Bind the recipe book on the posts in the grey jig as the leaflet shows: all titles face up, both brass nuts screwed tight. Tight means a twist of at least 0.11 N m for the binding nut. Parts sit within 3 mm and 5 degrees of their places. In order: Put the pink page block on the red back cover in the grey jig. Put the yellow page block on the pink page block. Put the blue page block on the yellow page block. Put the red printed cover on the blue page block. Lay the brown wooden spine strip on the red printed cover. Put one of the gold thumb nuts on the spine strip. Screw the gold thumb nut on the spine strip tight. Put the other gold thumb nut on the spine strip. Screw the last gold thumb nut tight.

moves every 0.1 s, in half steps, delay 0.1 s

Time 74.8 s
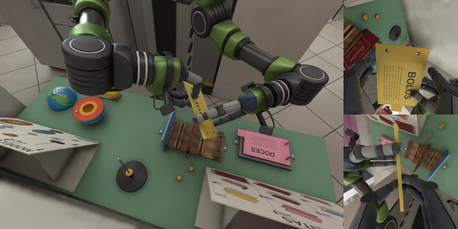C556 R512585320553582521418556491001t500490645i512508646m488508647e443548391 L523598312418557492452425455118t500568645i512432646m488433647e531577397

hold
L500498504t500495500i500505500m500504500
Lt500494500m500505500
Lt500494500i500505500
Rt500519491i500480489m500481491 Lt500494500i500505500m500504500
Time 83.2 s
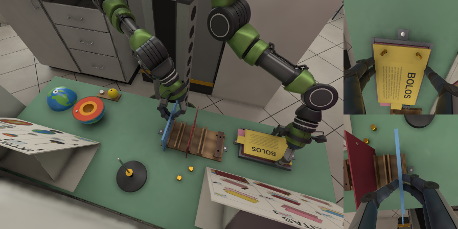C556 R498636340493597475404500527001t500491644i512509646m488509646e440573432 L597654315499600502472501404100t500557645i512440646m488440647e543574389

Lt500504500i500496500m500496500
Lt500512500i500491500m500491500
Lt500509500i500495500m500495500
L500500502t500505500
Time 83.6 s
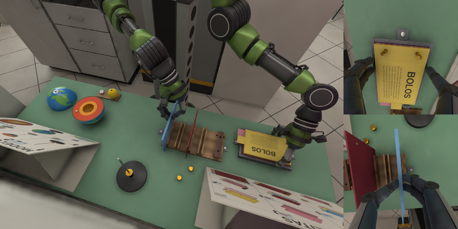C556 R498636340493597475404500527001t500491644i512509646m488509646e440573432 L597654315499600502472501404115t500566645i512433646m488433646e544574389

Lm500501500
R500496502 L500496502
R500482502 L498478504
R500462502 L496456504498500500500
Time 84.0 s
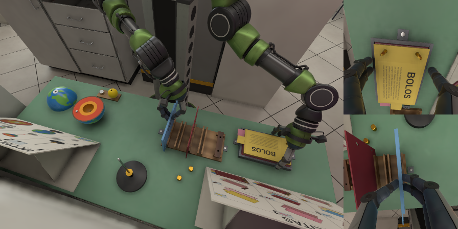C556 R499636339493597475404500527001t500491644i512509646m488509646e440573432 L597654315498600502472501404118t500568645i512433646m488433647e544574389

R498432504 L482430503496504506500
R496406504500498498500 L466412504493510512500t500501500i500499500m500499500
R490384502504494492500 L448412502487516521500
R484376499509488486500 L432422503485522527500
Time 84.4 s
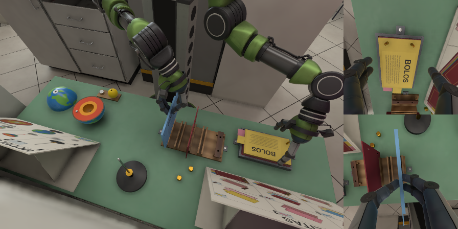C556 R498624340494597475404501527001t500491644i512509646m488509646e440574432 L594642315494600499469497405119t500569645i512432646m488433647e541575392

R484382491513482479500 L424430502483524531500
R489398483517478473500 L420434500482526533500
R505420472519474469500 L420436500482526533500
R518436465518472467500 L422436500482526533500
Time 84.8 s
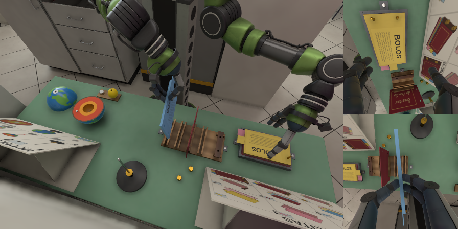C556 R497604338509598483402512517001t500491644i512509646m488509646e439573428 L580630315476597490458481412120t500569645i512431646m488432646e538576395

R528446461518472465500t500520490i500483492m500483492 L422436500482526533500
R532452458518474465500 L420436500482526535500
R532454456518474465500 L420436500482526533500
R534456456518474467500 L420436502484524533500
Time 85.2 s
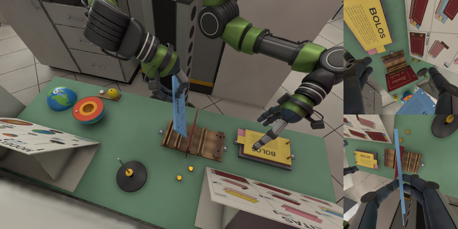C556 R502595331531595498405531503001t500491644i512509646m488509646e440567414 L566618314456589485450462422120t500569645i512431646m488432646e537576396

R532458458517474469500 L420436502484524533500
R528462465515476471500 L420438500482526533500
R523468471513482475500 L420438500482526533500
R519474477511486479500 L422438500482526533500
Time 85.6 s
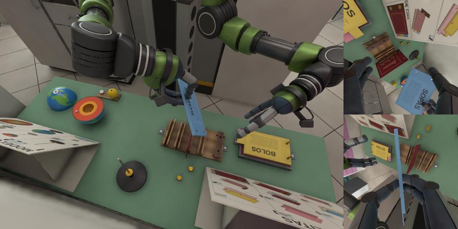C556 R509589323547587514413548493001t500491644i512509646m488509646e442556399 L551607313438577485448445435120t500569645i512431646m488432646e536577396

R513480485507490486500 L426440502483524531500
R508486492504494490500 L432446501485522529500
R504490498 L442454501487518525500
L454464500489514521500
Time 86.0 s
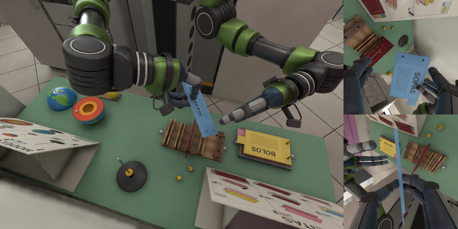C556 R511586320553582520418556490001t500491644i512509646m488509646e443549391 L538597313423563488450430448120t500569645i512431646m488432646e534577396

L468474502493510514500
L478482503494506508500
hold
hold
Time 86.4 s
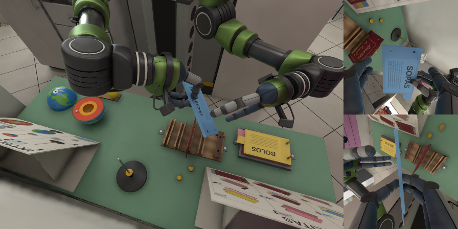C556 R511585320554582520418556490001t500491644i512509646m488509646e443548391 L532593313418556490453424455120t500569645i512431646m488432646e534577395

hold
R498498504
hold
hold
R498498504500498500500
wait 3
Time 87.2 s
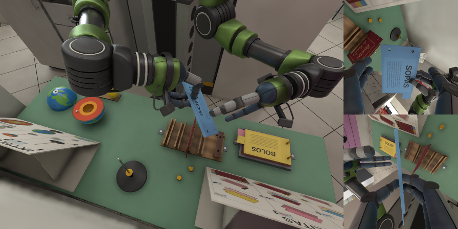C556 R511585320553582521418556490001t500491644i512509646m488509646e443548391 L532593313418556490454424455120t500569645i512431646m488432646e534577395

L488504503t500499500i500502500m500501500
Rt500519491i500483491 L476510503502500498500
L460520504502500496500i500501500
L452524504502500494500
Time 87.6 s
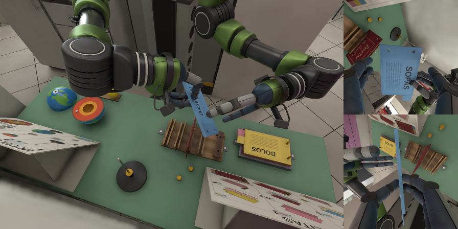C556 R511585320553582521418556490001t500491644i512509646m488509646e443548390 L530594313418557490453424454118t500568645i512433646m488433647e533577396

L460520506502500494500
L472512505
L486506505
hold
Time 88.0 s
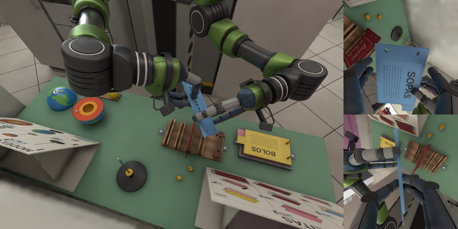C556 R511585320553582521418556490001t500491645i512509646m488509646e443548390 L523597313420559491451426454118t500568645i512433646m488433647e530578399

hold
L500498502t500495500i500505500m500504500
Lt500494500i500506500m500505500
Lt500494500m500505500
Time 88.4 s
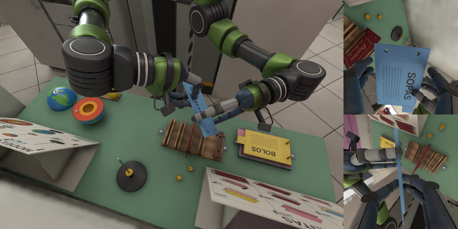C556 R511585320553582521418556490001t500491645i512509646m488509646e443548390 L523598313420559491451426454113t500566645i512435646m488435647e530578399

Lt500494500i500505500m500505500
Lt500494500i500505500m500505500
Lt500494500i500506500m500505500
Lt500498500i500501500m500501500
Lt500489501i500508501m500507501
Lt500479501i500516502m500515502
